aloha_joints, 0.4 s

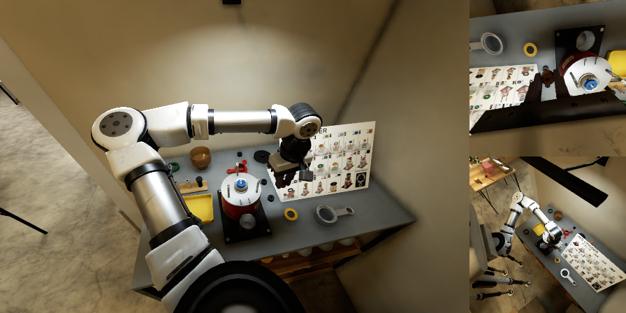R joints -47 109 79 127 68 87 -104, 585 -127 211, -1 -1 -100, -39 92 -1, 23. Torso joints 638. Base. Head 4 44. Camera 253 5 634, 72 5 -69, 6 -100 0
[-0.824, 1.896, 1.385, 2.212, 1.194, 1.513, -1.810, 0.21, 0.638, 0.000, 0.000, 0.000, 0.065, 0.761]

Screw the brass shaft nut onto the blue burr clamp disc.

[-1.070, 1.895, 1.322, 2.169, 1.165, 1.580, -2.185, 0.12, 0.637, 0.000, 0.000, 0.000, 0.064, 0.762]
